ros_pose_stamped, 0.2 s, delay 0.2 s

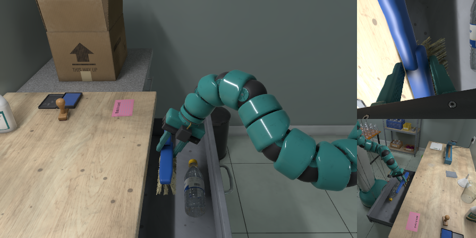R 637 -357 937, 50 0 -87, -87 0 -50, 38. Camera 599 275 1456, 1 -84 -55, -100 0 -1
pose: {position: {x: 0.6373, y: -0.3575, z: 0.9368}, orientation: {x: -0.683, y: 0.682, z: -0.183, w: 0.183}}
gripper: {position: 0.0383}

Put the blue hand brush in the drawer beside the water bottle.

pose: {position: {x: 0.6320, y: -0.3652, z: 0.8549}, orientation: {x: -0.682, y: 0.684, z: -0.184, w: 0.183}}
gripper: {position: 0.0000}
